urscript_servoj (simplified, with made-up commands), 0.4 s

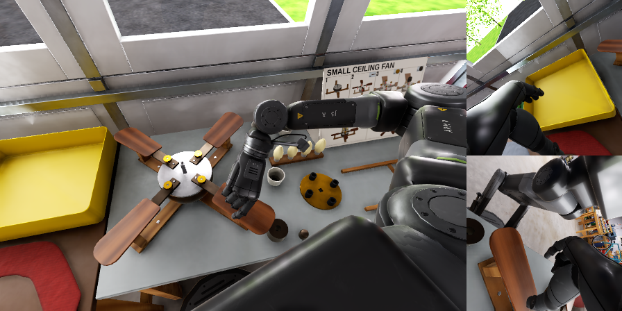R joints 67 66 -82 127 -67 66 76, 260 -152 164, 21 32 -93, -84 54 0, 51, tips 15 1 125, 15 90 125, 7 44 74, -10 40 66, -22 39 59. L joints 120 77 -109 116 77 -68 42, 446 351 325, 0 0 -100, -100 0 0, 96, tips 15 12 123, 21 -106 124, 4 -106 125, -13 -107 122, -28 -104 102. Torso joints 359. Base. Head -28 52. Camera 60 -35 643, 54 -29 -79, -47 -88 0
right: servoj([1.1653, 1.1459, -1.4272, 2.2176, -1.1645, 1.1543, 1.3335])
right: rq_move(119)
right: set_thumb([0.015, 0.001, 0.125])
right: set_index([0.015, 0.090, 0.125])
right: set_middle([0.007, 0.044, 0.074])
right: set_ring([-0.010, 0.040, 0.066])
right: set_little([-0.022, 0.039, 0.059])
left: servoj([2.1031, 1.3429, -1.8954, 2.0246, 1.3439, -1.1898, 0.7317])
left: rq_move(0)
left: set_thumb([0.015, 0.012, 0.123])
left: set_index([0.021, -0.106, 0.124])
left: set_middle([0.004, -0.106, 0.125])
left: set_ring([-0.013, -0.107, 0.122])
left: set_little([-0.028, -0.104, 0.102])
set_torso([0.359])
set_base([0.000, 0.000, 0.0000])
set_head([-0.4881, 0.9088])

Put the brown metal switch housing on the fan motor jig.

right: servoj([0.9345, 1.5602, -1.4754, 2.2952, -1.0141, 1.0752, 0.6027])
right: rq_move(125)
right: set_thumb([0.015, 0.003, 0.125])
right: set_index([0.015, 0.090, 0.126])
right: set_middle([0.006, 0.044, 0.074])
right: set_ring([-0.009, 0.040, 0.066])
right: set_little([-0.021, 0.039, 0.059])
left: servoj([2.1029, 1.3418, -1.8956, 2.0244, 1.3428, -1.1902, 0.7322])
set_base([0.000, 0.000, -0.0002])
set_head([-0.4863, 0.9071])
